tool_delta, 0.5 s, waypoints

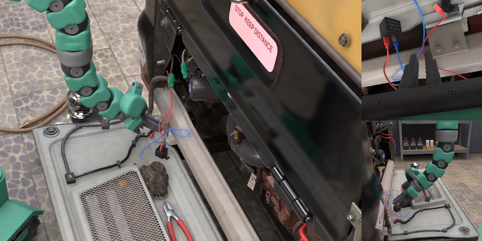R 2 1150 1372, 76 61 22, -28 0 96, 13. Camera 1242, 4 63 77, 100 -6 0

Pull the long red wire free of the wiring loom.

R500502521500500500501
